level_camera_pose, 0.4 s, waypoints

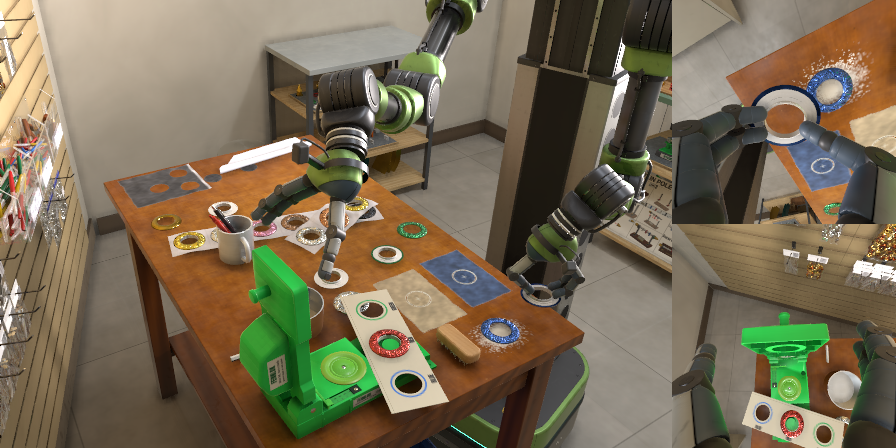R -58 494 743, -55 75 -38, -58 -1 82, 126, tips 0 -84 140, 12 83 142, -12 83 141. L 403 748 952, 1 100 0, -100 1 -3, 31, tips 0 24 129, 12 -24 131, -12 -23 131. Base. Camera 827, 1 53 85, 100 -1 0
R485624436445575462442499582126t500500500i500500500m500500500 L601687488501600500400501497031t500500500i500500500m500500500 B500500500

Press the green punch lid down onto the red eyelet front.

R485625435447576463444500583126i500501500 L601687488501600500400501497016t500496498i500504499m500503499
